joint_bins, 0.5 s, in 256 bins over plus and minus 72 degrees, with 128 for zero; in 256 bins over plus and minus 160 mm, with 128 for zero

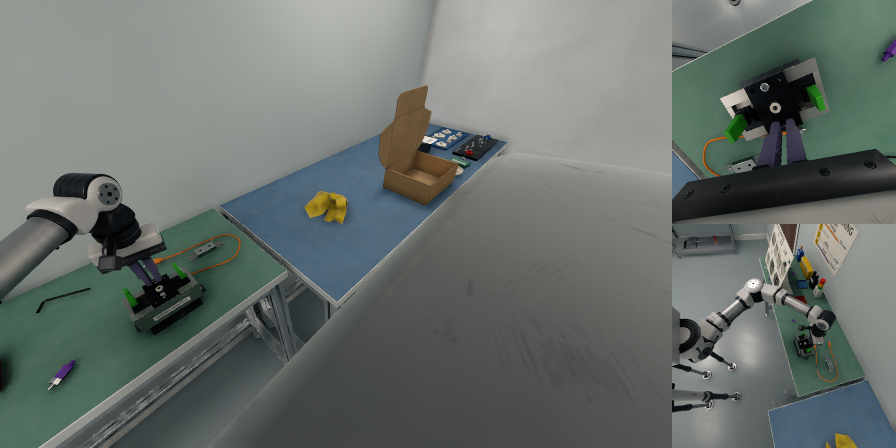R joints -40 96 82 93 83 98 137, 773 -69 87, 0 0 -100, 20 98 0, 8. Torso joints 586. Base. Camera 225 -65 538, 50 -59 -64, -76 -65 0

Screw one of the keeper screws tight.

128 127 128 128 128 128 151 54 128 128 128 128
